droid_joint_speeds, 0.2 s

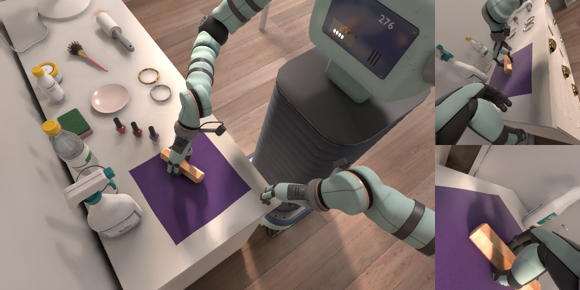R joints 37 29 -43 97 46 -77 54, 507 -85 13, 0 0 -100, 92 38 0, 24, tips 13 20 104, 18 56 105, 4 57 105. L joints 42 69 -61 134 57 -59 52, 365 153 82, 0 -1 -100, -71 71 0, 41, tips 12 -12 104, 18 -66 105, 4 -67 105. Torso joints 273. Base. Camera 610 224 718, -28 -39 -88, -83 55 2

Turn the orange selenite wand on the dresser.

[0.01, 0.01, 0.01, 0.04, 0.03, -0.05, 0.02, 0.89, 0.001, 0.017, 0.000, 0.001, -0.013, -0.003, -0.001, -0.008, -0.002, 0.00, 0.00, 0.00, 0.00, 0.00, 0.00, 0.00, 0.48, 0.000, 0.000, 0.000, 0.000, 0.000, 0.000, 0.000, 0.000, 0.000, 0.000, 0.000, 0.000, 0.00]
